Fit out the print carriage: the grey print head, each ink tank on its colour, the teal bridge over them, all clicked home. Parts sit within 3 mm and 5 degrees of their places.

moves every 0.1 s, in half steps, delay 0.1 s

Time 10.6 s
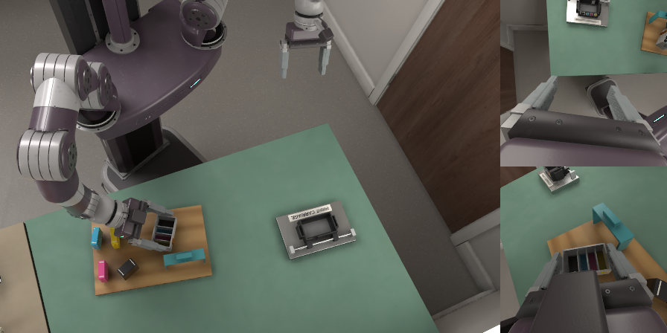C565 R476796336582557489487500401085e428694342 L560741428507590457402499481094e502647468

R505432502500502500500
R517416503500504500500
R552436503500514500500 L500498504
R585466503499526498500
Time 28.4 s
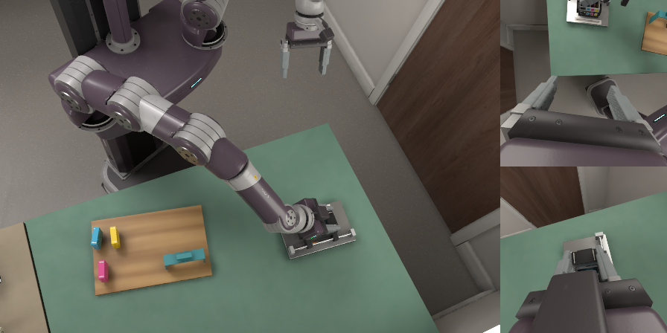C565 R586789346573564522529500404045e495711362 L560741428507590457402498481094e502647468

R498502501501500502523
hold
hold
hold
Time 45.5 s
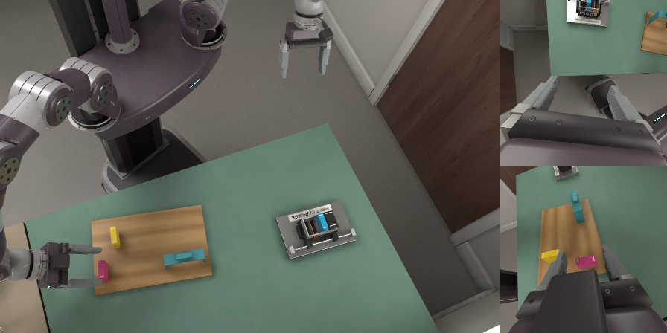C565 R437786310581557511514500401068e403694337 L560741428507590457402499481094e502647468

hold
hold
R502498504
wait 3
R501508502
R501518502
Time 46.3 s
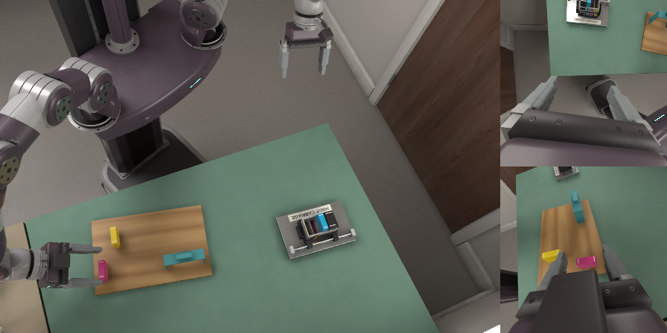C565 R437786310581557511514500401068e403694337 L560741428507590457402499481094e502647468

R501528502500502500500
R501532502
R502528504
R502522504
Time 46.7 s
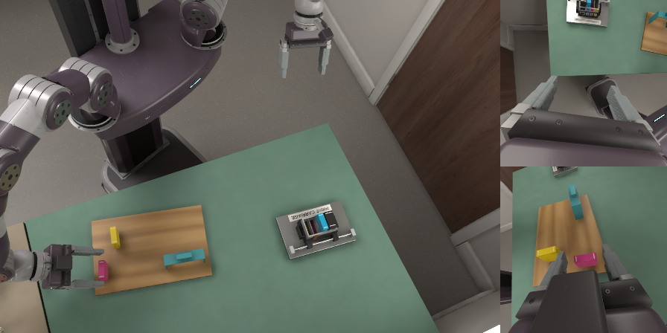C565 R437792310581557511513500401068e402698336 L560741428507590457402499481094e502647468

R501510502
hold
R499498503
R499498503498500501460
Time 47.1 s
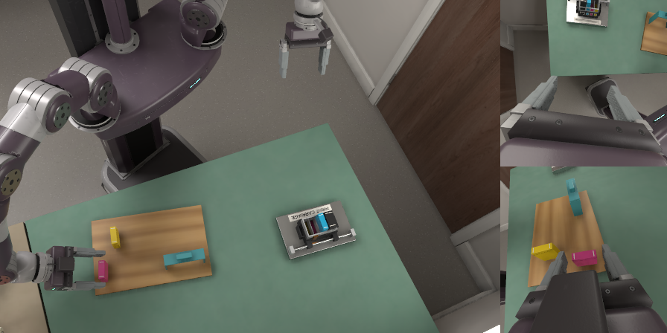C565 R438795310581557511513500401068e402701335 L560741428507590457402499481094e502647468

R501498502500500500460
R501498502500500500460
R501498502500500500490
R501498502500500500490
R501498502500500500490
hold
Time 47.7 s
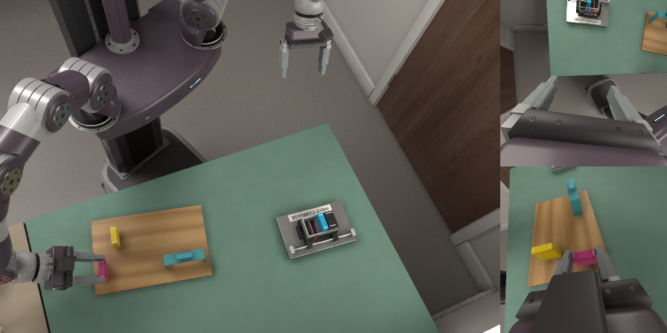C565 R438795311581557511513500401045e402701335 L560741428507590457402499481094e502647468

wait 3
R501482502
R502462504
R511434506
R526414508500498500500
R551418514
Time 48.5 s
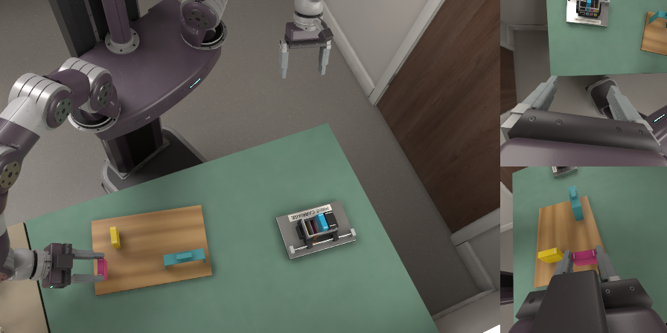C565 R438788311581558510512500401045e403694337 L559741428507590457402499481094e502647468

R575434521499496498500
R592458524499496498500
R599476525501496497500
R602488526501496497500
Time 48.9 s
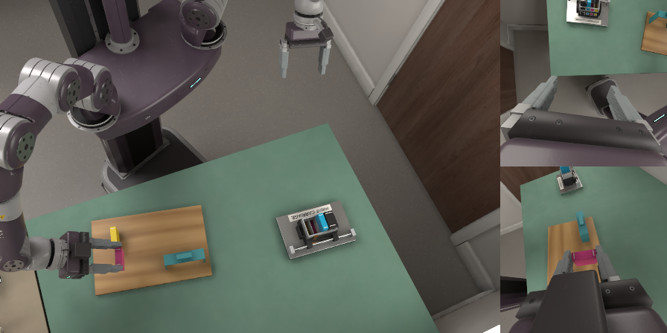C565 R453774314581558512515500401045e414681342 L560741428507590457402499481094e502647468

R602496526500496500500
R603500528500496500500
R603502528
R602502526499496498500
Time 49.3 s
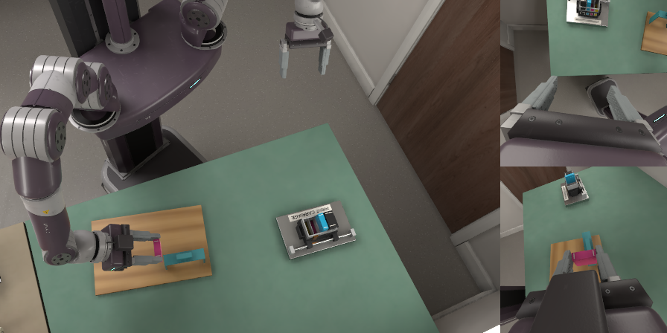C565 R476773319580558515518500402045e429678344 L560741428507590457402499481094e502647468

R602502526499496498500
R602502526
R602500526499498498500
R602500526499496498500
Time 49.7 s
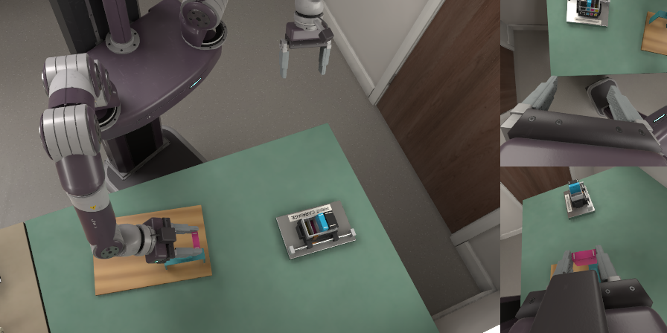C565 R499774325580558517520500402045e443679346 L560741428507590457402499481094e502647468

R602502526500496500500
R601502524500498500500
R602500526499498498500
R602500526499496498500
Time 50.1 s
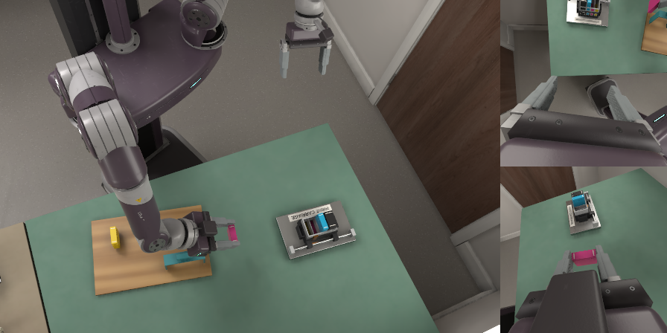C565 R521774330579558519523500403045e458681349 L560741428507590457402499481094e502647468

R601502524
R603502523499498498500
R604500525499498498500
R604500525499498498500
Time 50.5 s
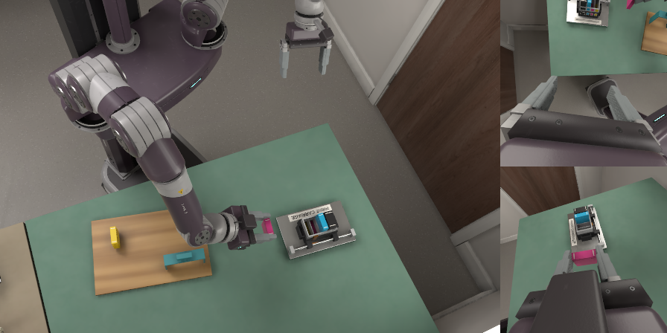C565 R544775336579558521526500404045e471685353 L560741428507590457402499481094e501647468

R601500524499496498500
R599502523
R593504521501498497500
R562514516
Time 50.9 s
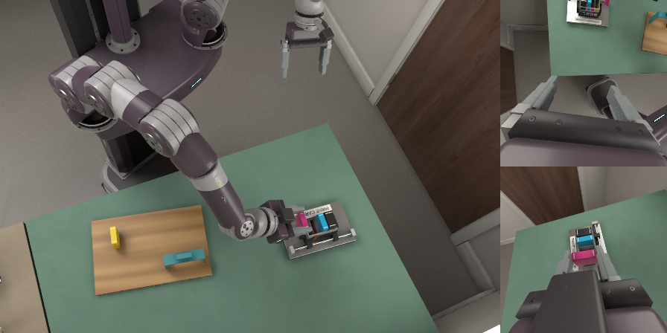C565 R566776341578558524529500404045e483693358 L560741428507590457402499481094e501647468

R527522507
R505516502
hold
hold
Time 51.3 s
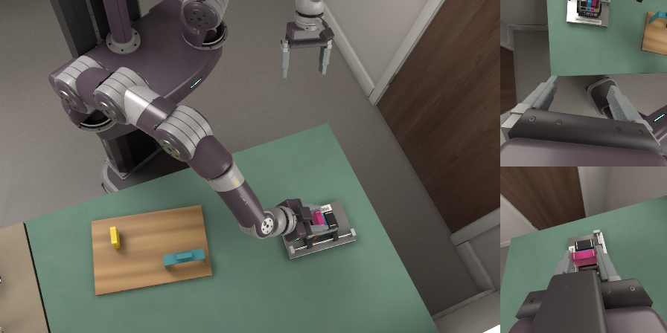C565 R575780343579557524530500404045e488700359 L560741428507590457402499481094e501647468

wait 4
R497498499
hold
hold
hold
